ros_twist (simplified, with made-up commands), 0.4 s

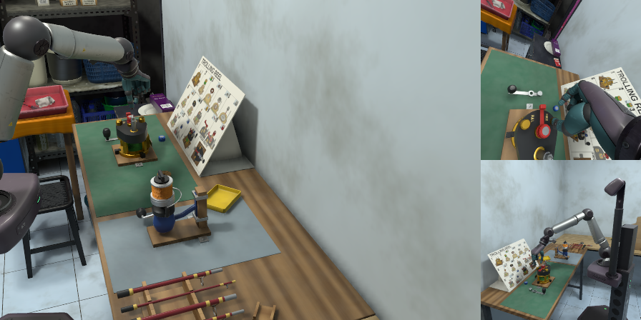R 373 474 176, 1 -1 -100, 19 98 -1, 17, tips 14 24 124, 15 69 125, 6 44 74, -10 40 66, -21 39 60. Base. Camera 639 -1053 794, 5 88 -48, 100 -5 3

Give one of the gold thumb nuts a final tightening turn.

twist: {linear: {x: 0.030, y: -0.013, z: 0.005}, angular: {x: 0.00, y: 0.00, z: 1.01}}
gripper: {position: 0.017}
thumb: {thumb_x: 0.000, thumb_y: 0.000, thumb_z: 0.000}
index: {index_x: 0.000, index_y: 0.000, index_z: 0.000}
middle: {middle_x: 0.000, middle_y: 0.000, middle_z: 0.000}
ring: {ring_x: 0.000, ring_y: 0.000, ring_z: 0.000}
little: {little_x: 0.000, little_y: 0.000, little_z: 0.000}
cmd_vel: {linear: {x: 0.000, y: 0.000}, angular: {z: 0.000}}
